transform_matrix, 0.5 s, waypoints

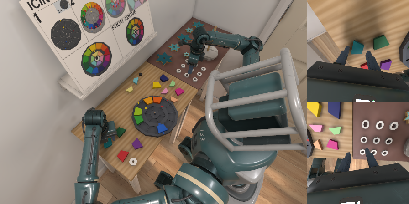R 354 -321 97, 1 1 -100, 28 -96 0, 43. L 456 234 41, 1 -1 -100, -59 -81 0, 50. Base. Camera 123 359 819, 31 -45 -84, -80 -59 2
right matrix: 0.959 0.283 0.008 0.354 0.283 -0.959 0.007 -0.321 0.010 -0.005 -1.000 0.097; gripper: 0.043
left matrix: 0.805 -0.593 0.011 0.456 -0.593 -0.805 -0.006 0.234 0.012 -0.002 -1.000 0.041; gripper: 0.050
base: 0.000 0.000 0.000

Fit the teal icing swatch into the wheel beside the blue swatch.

left matrix: 0.806 -0.592 0.012 0.457 -0.592 -0.806 -0.004 0.235 0.012 -0.004 -1.000 0.020; gripper: 0.046
